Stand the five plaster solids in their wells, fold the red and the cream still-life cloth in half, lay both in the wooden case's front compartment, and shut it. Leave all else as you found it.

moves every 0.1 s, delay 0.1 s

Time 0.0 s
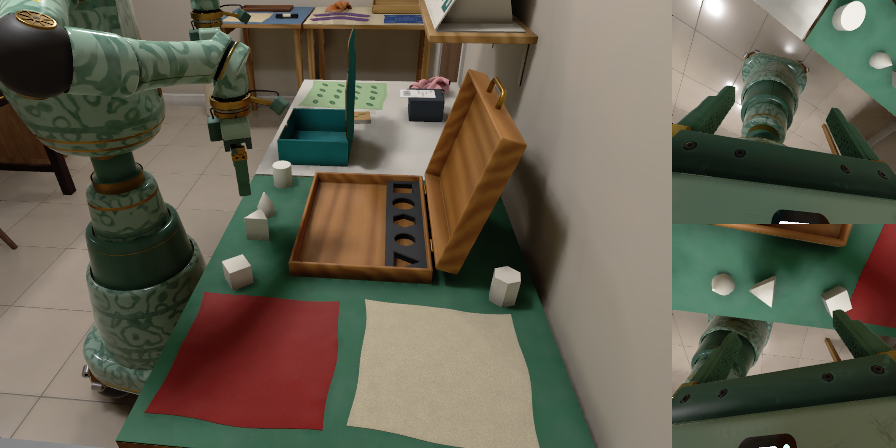C534 R453605443501600500526500404110e411534386 L426586528500600501526500403110e426510597

hold
Le500511503
Le500527506
Le498539509
Le497541506
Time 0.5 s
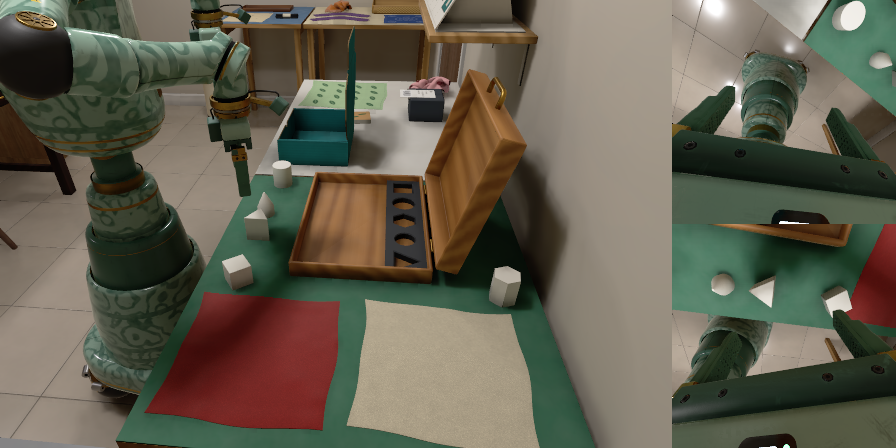C534 R453605443501600500526500403110e411534386 L427586528500600501526501403110e426515598

R499499500 L499499500e495540503
R499500500500500500491 L499500500e494540501
R500504503500495500500 L498502509e491530509
R501511507500487500483 L496507523e488518522
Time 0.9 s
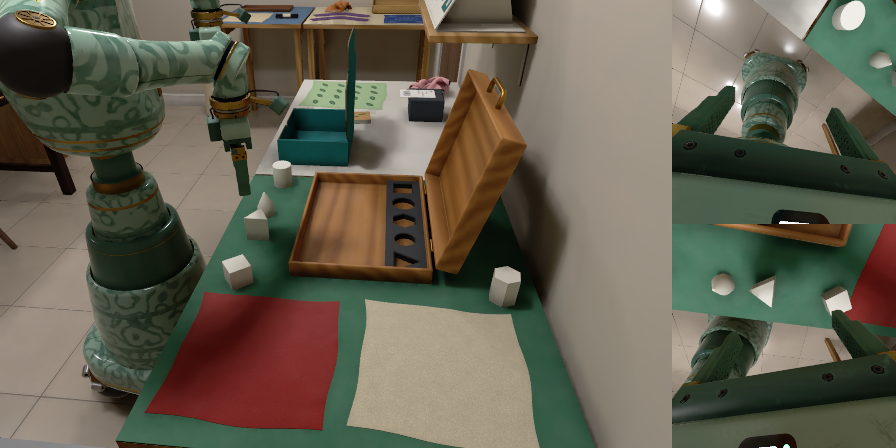C534 R453605443501600500527500404101e411534386 L426586529500600500526500403110e424533600

R502515510500478500500 L493511539e480512538
R502518511500470500488 L490515553e469513550
R501522512500467500500 L488517561e458514557
R501525512500468500497 L487518564e449513557
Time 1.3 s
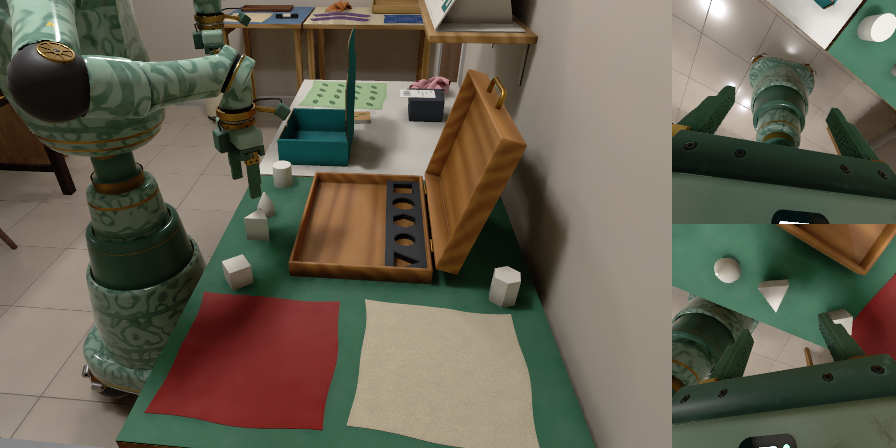C534 R454612447500600500559500419079e411543389 L423591547500600500526500403110e415540615

R501525509500475500500 L487519566e440510554
R500522505500486500500 L487519566
R499514502500494500500 L487519566
R499506501 L487518566500500500500
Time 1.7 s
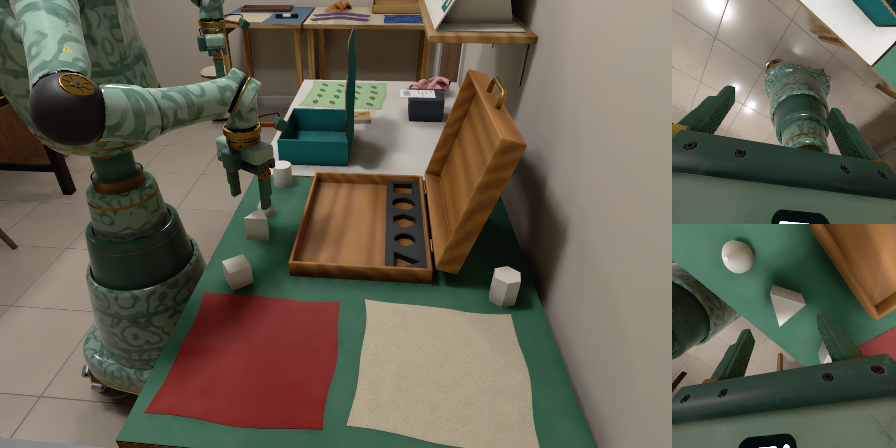C534 R454622450499600500580501440076e411553394 L417599574500600500526500403110e390544638

L487518566
L487518566
L488518563
L489516559
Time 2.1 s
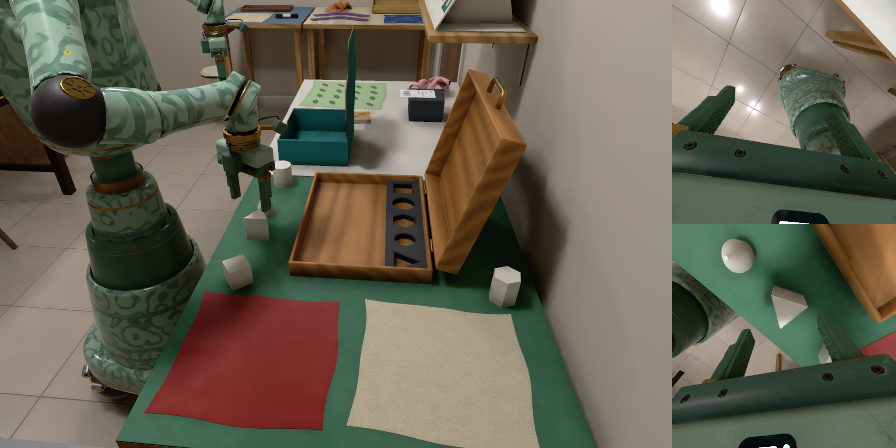C534 R454623450500600500581500441076e411554394 L411607602500600499526499403110e362538650

L491512548
L493509535
L496505519
L499502507
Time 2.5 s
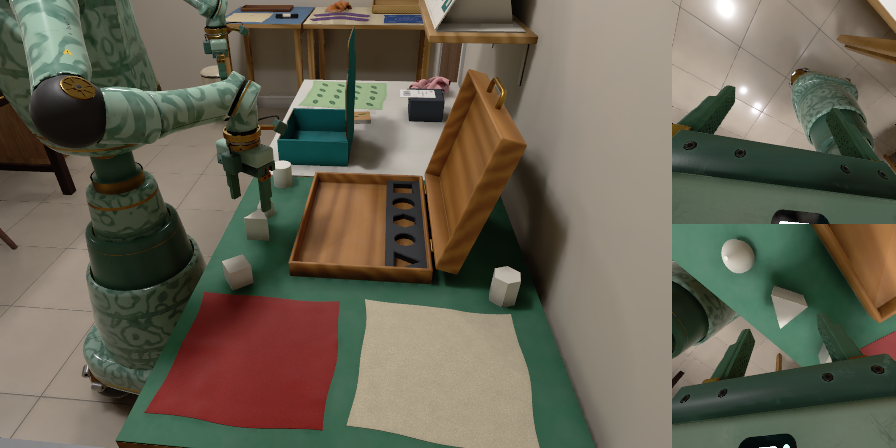C534 R454623450500600500581500441076e411554394 L408612620500600499526500403110e349531652

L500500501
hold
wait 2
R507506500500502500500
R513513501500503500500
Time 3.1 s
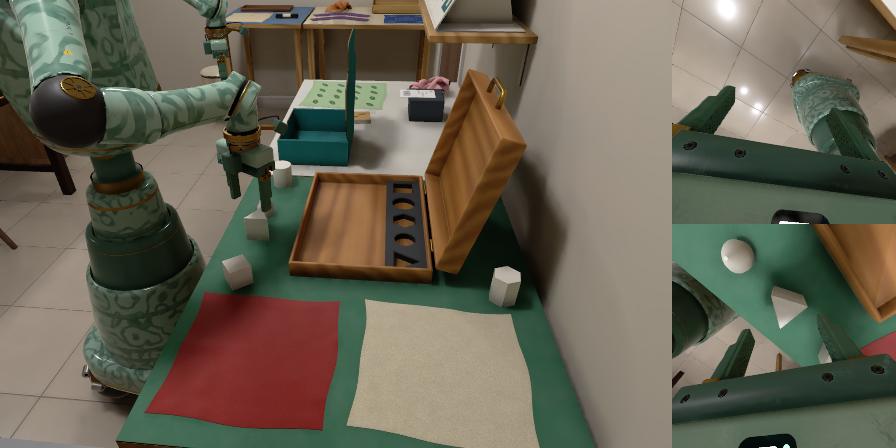C534 R454623450500600500581500441076e411554394 L408613621500600500526500403110e348531652

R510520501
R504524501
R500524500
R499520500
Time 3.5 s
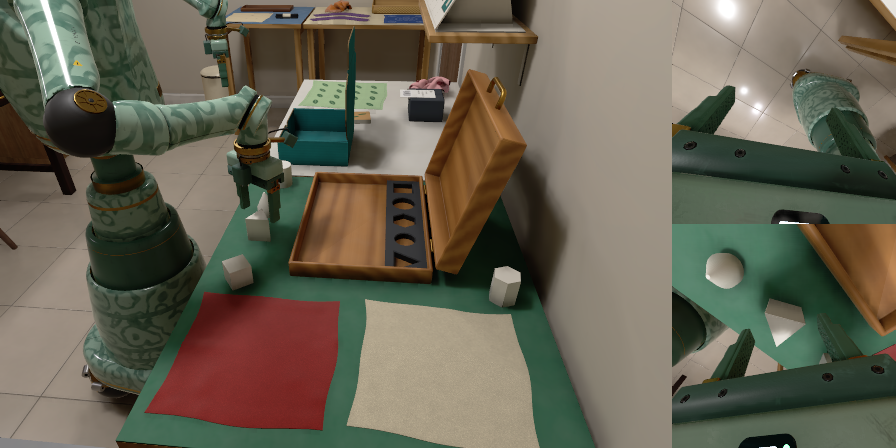C534 R458631450499600500579501439076e412560398 L408613621500600500526500403110e348531652

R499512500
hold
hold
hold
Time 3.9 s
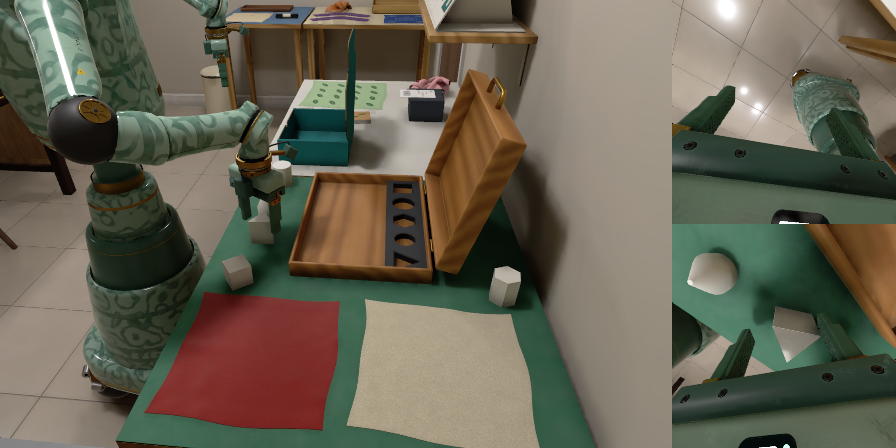C534 R458637450500600500579500439076e411562400 L408613621500600500526500403110e348531652

R500500500
R500499500
R500491500
R500481500
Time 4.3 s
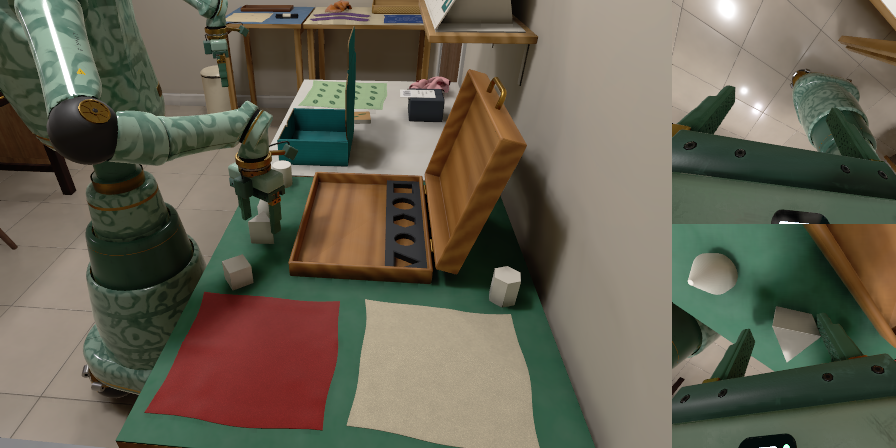C534 R458636450500600500579500439076e411562400 L408613621500600500526500403110e348531652

R502475498
R503474495
R506484493500496500500
R508495491500493500500
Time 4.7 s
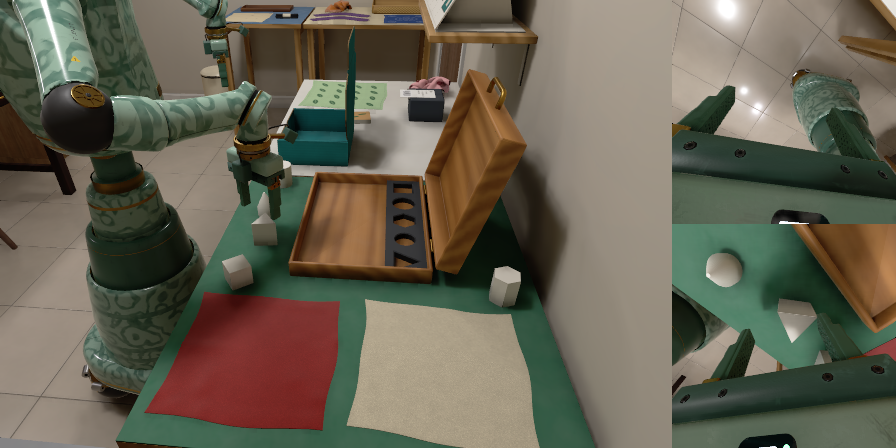C534 R459626449500600500580500439076e412557396 L408613621500600500526500403110e348531652

R505500494500495500500
R502500498
hold
hold
R502504497500495500500
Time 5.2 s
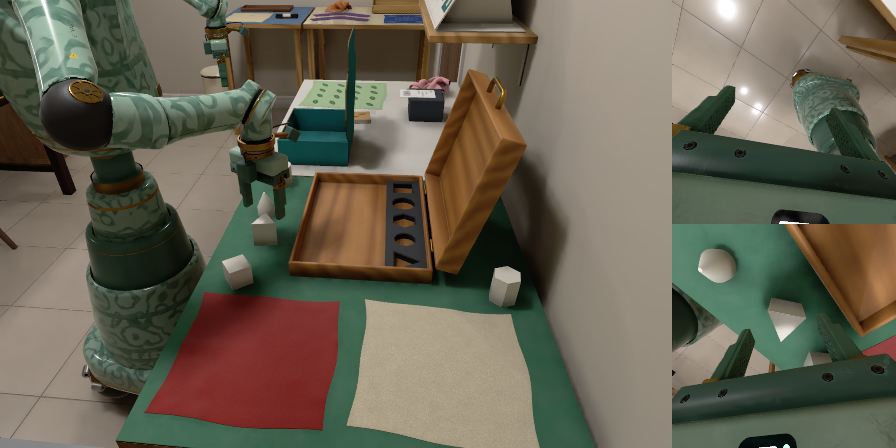C534 R461626447500600500583500444076e413556396 L408613621500600500526500403110e348531652

R505509495500491500500
R504516497500493500500
R502520499
R500520500
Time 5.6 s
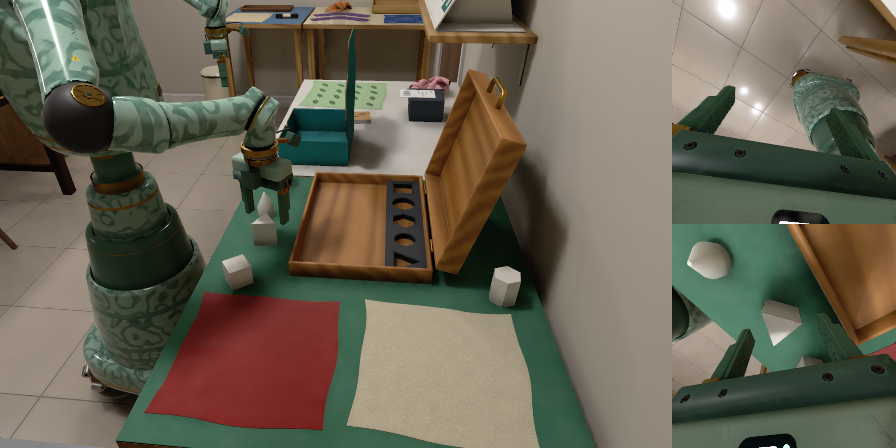C534 R463630446500600500588500452076e413557397 L408612621500600500526500403110e348531652

R499517500e496512506
R499510500
hold
hold
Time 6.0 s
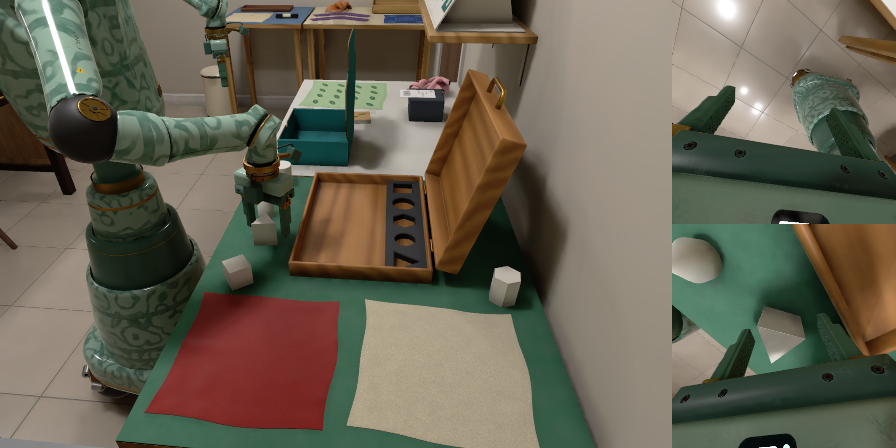C534 R463637446500600500588500452076e411562399 L408613621500600500526500403110e348531652

hold
R500499500500500500462
hold
hold
hold
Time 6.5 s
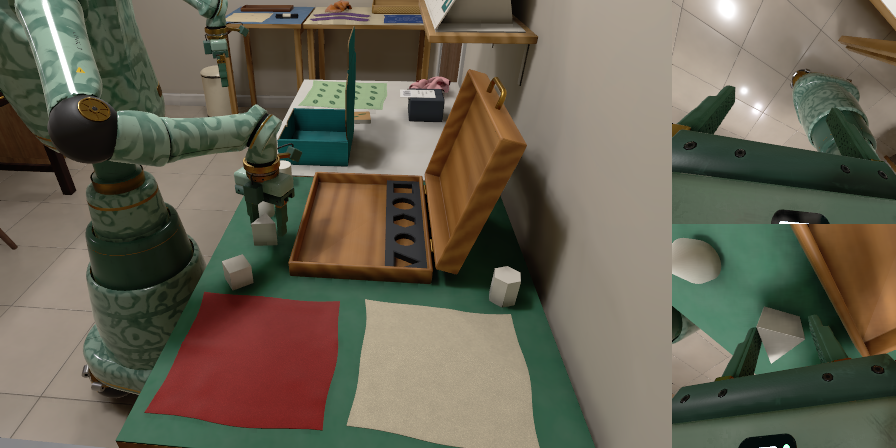C534 R463637446500600500588500452043e411562399 L408613621500600500526500403110e348531652

hold
R500500499500500500494
R500494499
R500482499
R502469501500502500500
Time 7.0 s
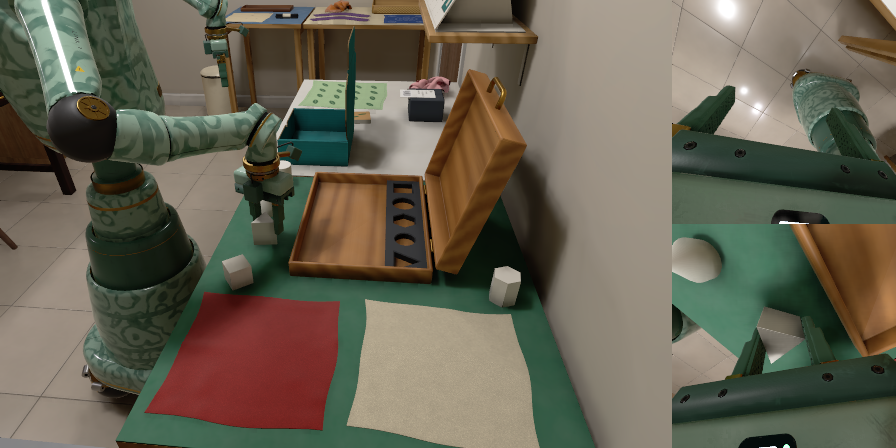C534 R463635446500600500588500452042e412561399 L408613621500600500526500403110e348531652

R504462503500505500500
R509455506500513501500
R515448509500525501500
R519446511500535500500
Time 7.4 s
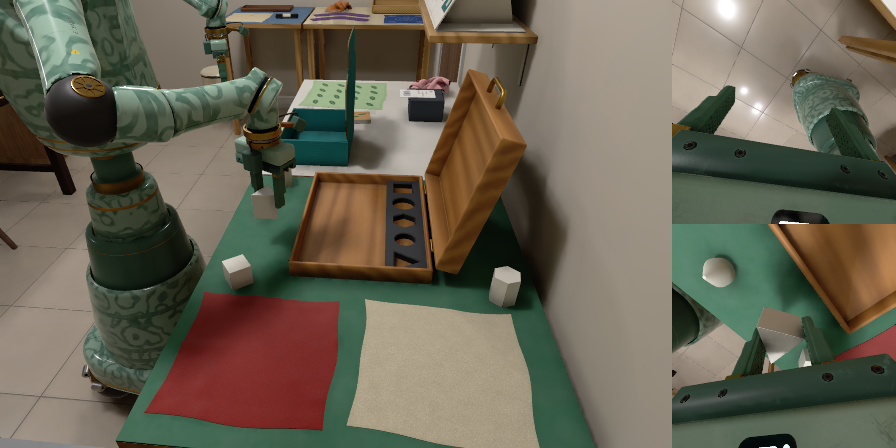C534 R465618448500600500580500440042e415554396 L408612621500600500526500403110e348531652

R519449511499540500500
R517453511500541500500
R516456511500541500500
R515457510500542500500
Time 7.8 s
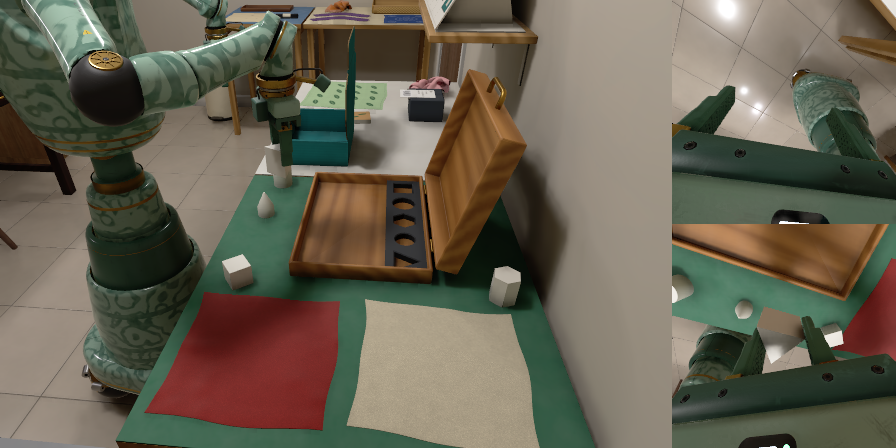C534 R472597452501600500534500406042e424548398 L408613621500600500526500403110e348531652

R515457510500542500500
R515456510500542500500
R516454510500542500500
R517452510500539500500
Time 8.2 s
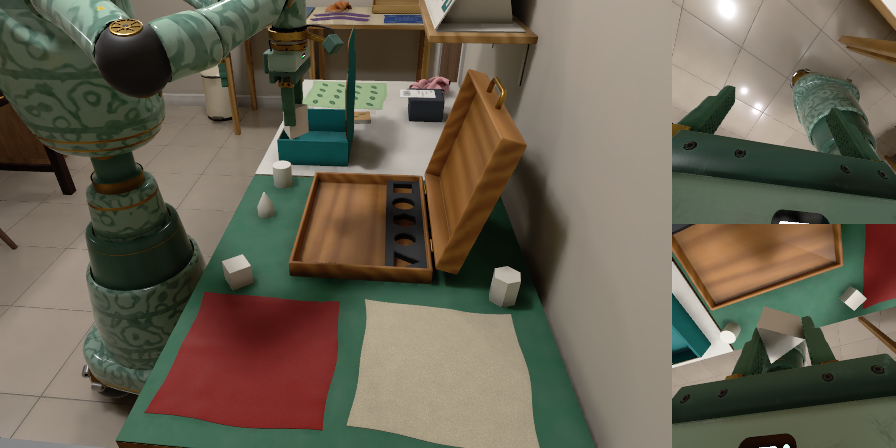C534 R478581456500600500481500402042e433539401 L408613621500600500526500403110e348531652

R517451511500535500500
R515456510500528499500
R511467508499518499500
R507480504500509500500e507482506
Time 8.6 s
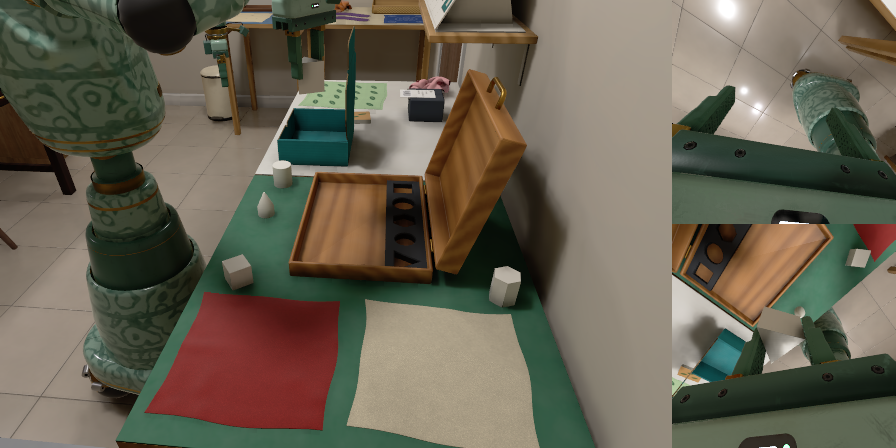C534 R485562460500600500435500424042e442527407 L408613621500600500526500403110e348531652

R503491501500504500500e501489500
hold
hold
hold
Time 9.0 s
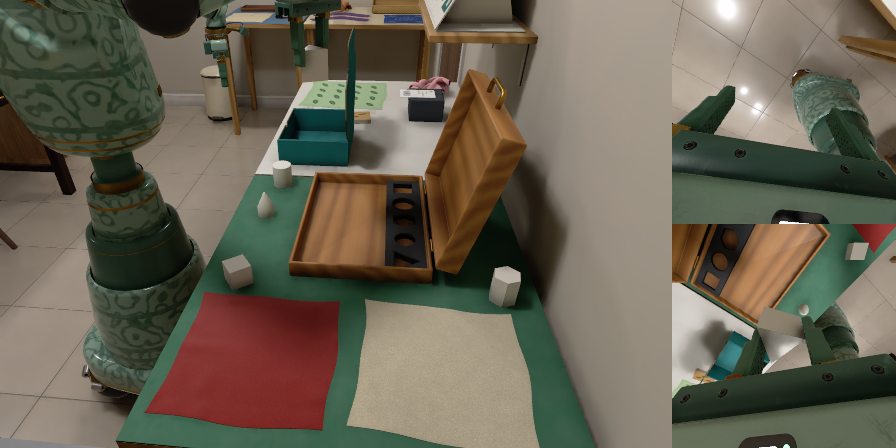C534 R486556461500600500429500430042e443522408 L408613621500600500526500403110e348531652

R499501501 L500501500
R500505500e500499499 L500505500e500506500
R500510500e500501498 L500510500e500512500
R500516500e500506497 L499516500e500517501
R500520500e501512497 L500520500e501521501
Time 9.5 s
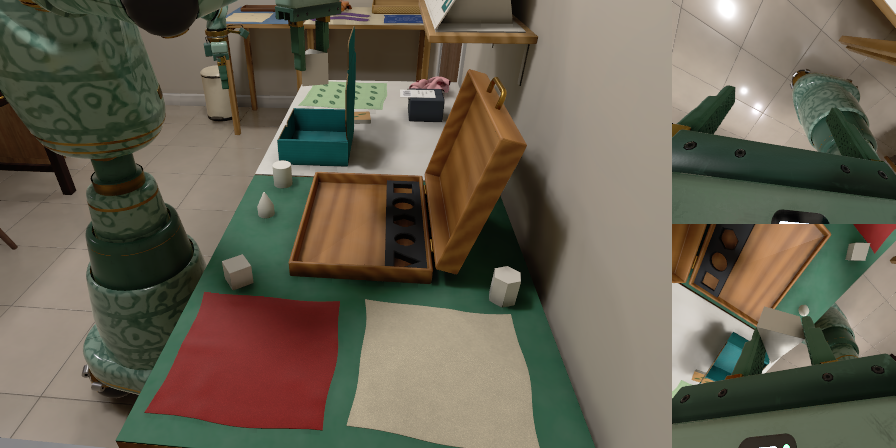C534 R486558461500600500429500430042e443522408 L408614621500600500526500403110e348533652

R500525499e501517497 L500525500e501524501
R500527499e501518497 L500527500e502524501
R500525500e502519498 L499526500e502523501
R500522500500500501500e503519498 L499523500e502521501
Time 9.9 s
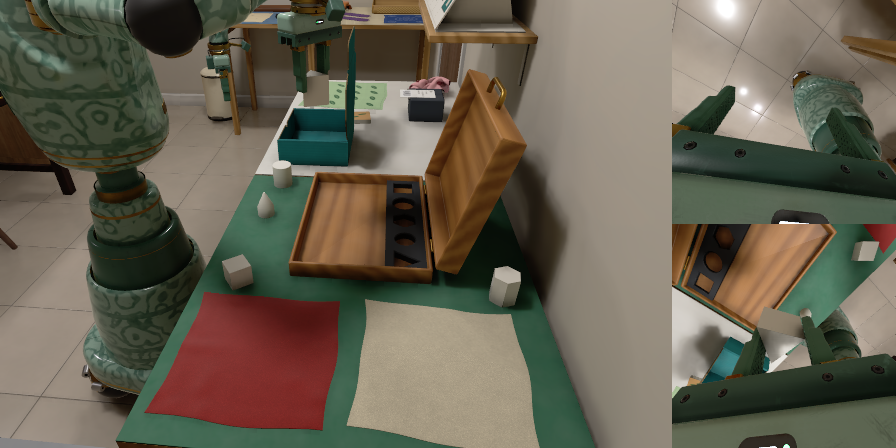C534 R487570462500600500429500430042e444529406 L408625621500600500526500403110e349543652

R500521500e503519499 L500521500e502520501
R500519500e502518498 L500519499e502519501
R500518500e502517498 L499518500e502518502
R499521500e502520497 L499521500e503520502
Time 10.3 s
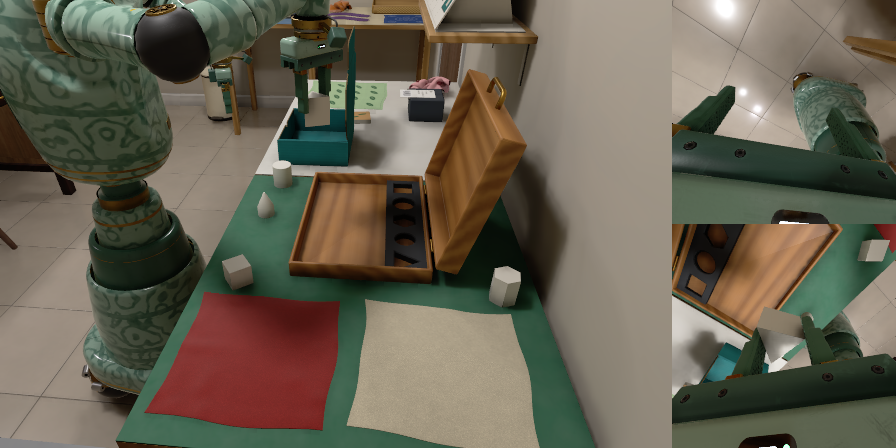C534 R487579462499600500429499430042e445537406 L408635621500600500526500403110e349552653

R500523500e503522497 L500523500e503521502
R500523500e503522498 L500523500500500501500e503521502
R500520499e503520498 L500520500e503518502
R499519499e502519498 L499520500e503517502
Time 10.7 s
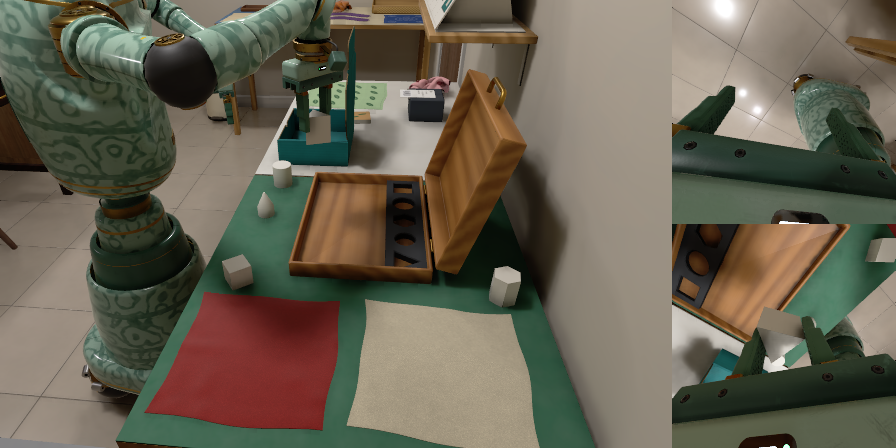C534 R487589462499600500429499430042e446546405 L408644621499600500526500403110e350560654

R499519500e503519498 L500520500e502516502
R500518500e503518498 L500518500e502515502
R500517500e503518498 L500517500e502514502
R499518500e503518498 L499518500e502515502
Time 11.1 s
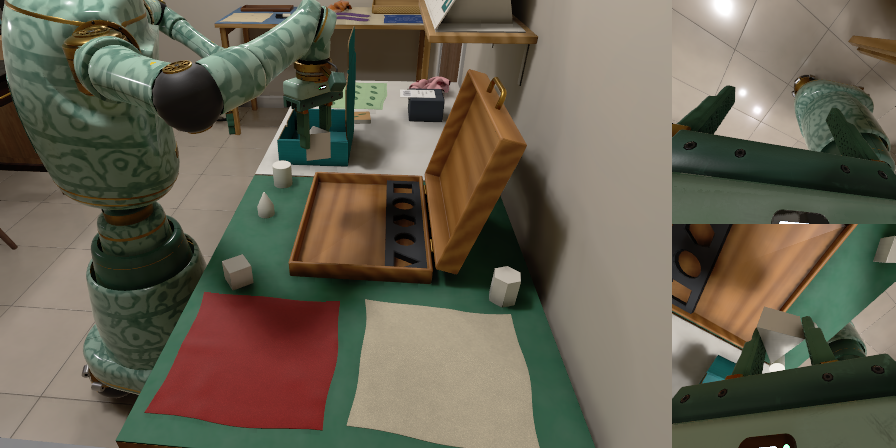C534 R487597462499600500429499430042e447554404 L408653621499600500526500403110e352567654

R499519500e503519498 L499519500e503515502
R500518499e503519497 L500519500e503514502
R499516499e502518497 L500517500500500499500e503513502
R499513500e503518498 L500514499e502511503
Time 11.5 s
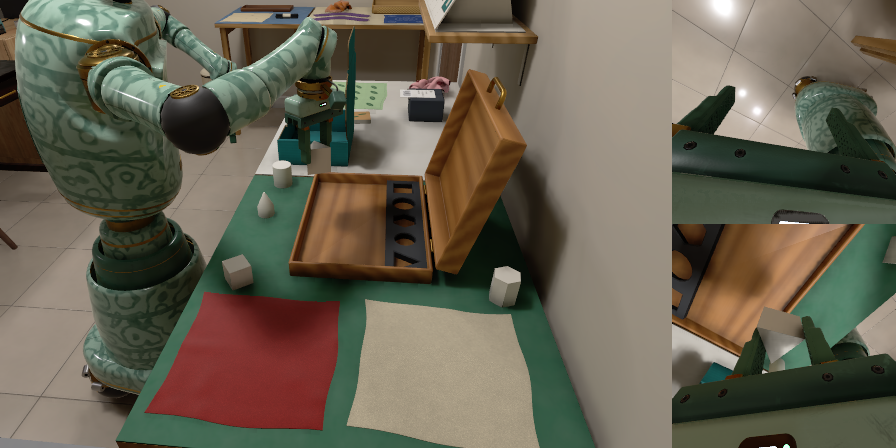C534 R487605462499600500429499430042e448562403 L408661621499600500526500403110e353574655

R499509500500500499500e502514498 L499510500e502507502
hold
hold
hold
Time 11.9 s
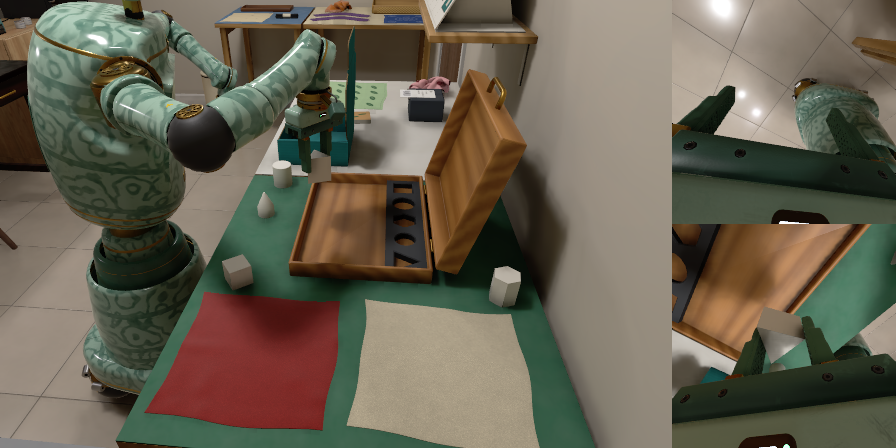C534 R487609462500600500429500430042e449567402 L408665621500600500526500403110e354576656

hold
hold
R499500500
B500495502
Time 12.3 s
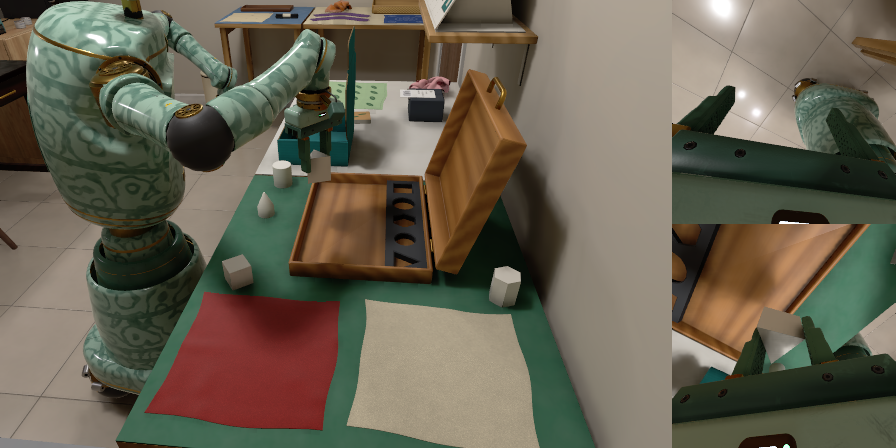C534 R487609462500600500429500430042e449567402 L408665621500600500526500403110e354577656

B501486505
B501474509
B502463513
B502454516
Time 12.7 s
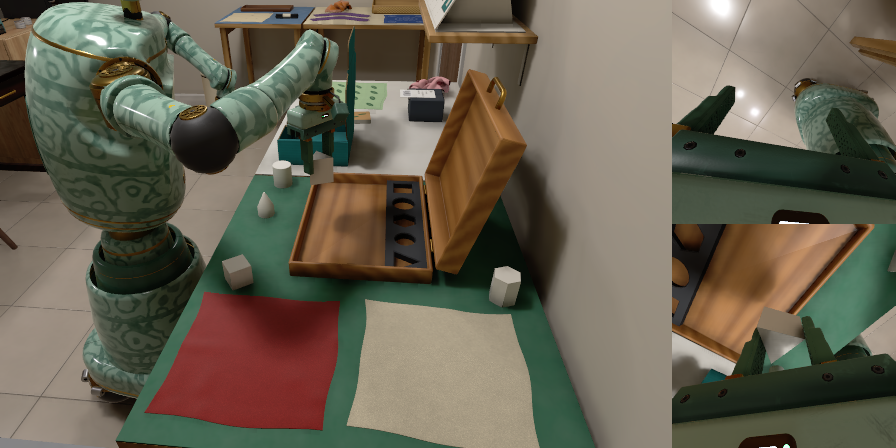C534 R489609458500600499430500429042e452567398 L408665617500600500527500404110e354577650

B503447519
B503442521
B503440521
B503441520
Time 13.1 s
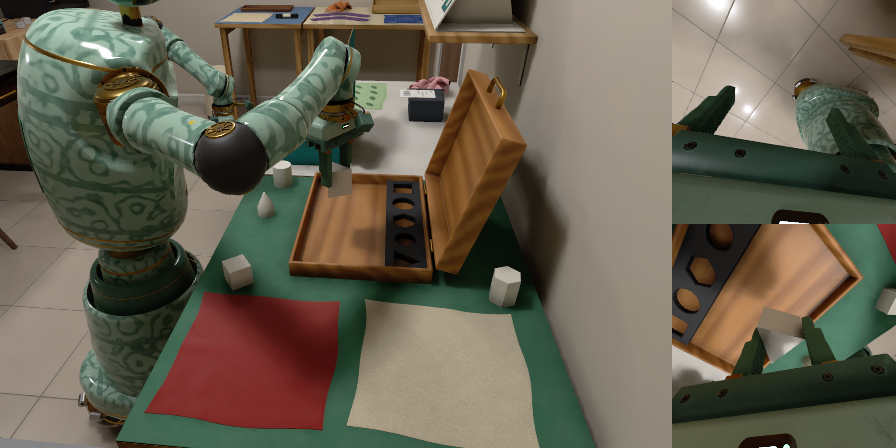C534 R497609447500600500433500426042e465567383 L409665601500600500531500405110e353577629

B503445520
L500500500 B503451518
B502459514
B502469510
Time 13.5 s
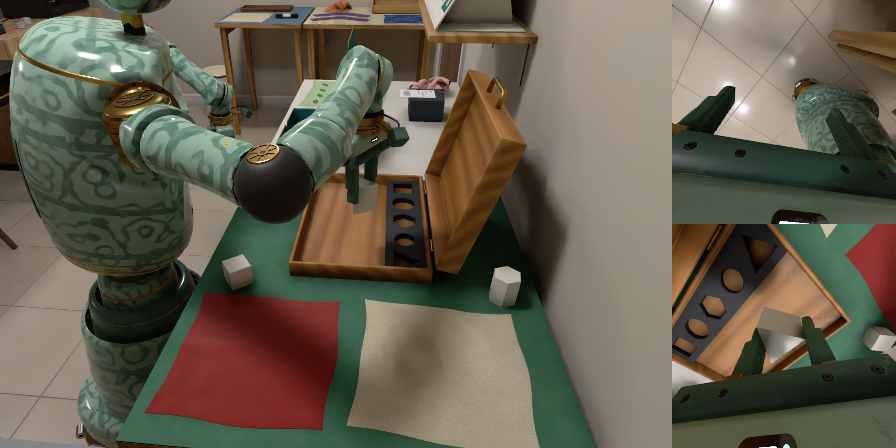C534 R510609431500600500438500421042e480567367 L412665579500600500538500407110e354577607

B501481506
hold
hold
hold
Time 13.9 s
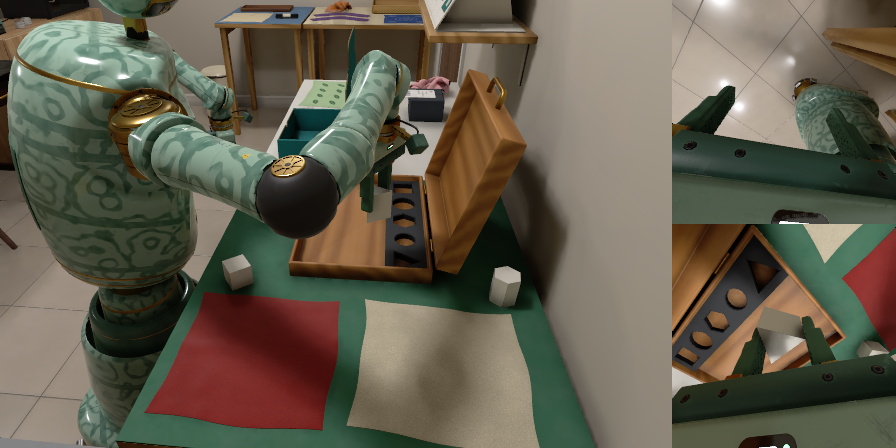C534 R514609425500600500440500420042e486567361 L413665572499600500539500408110e355577598

hold
R511510496
R521520494
R528530492
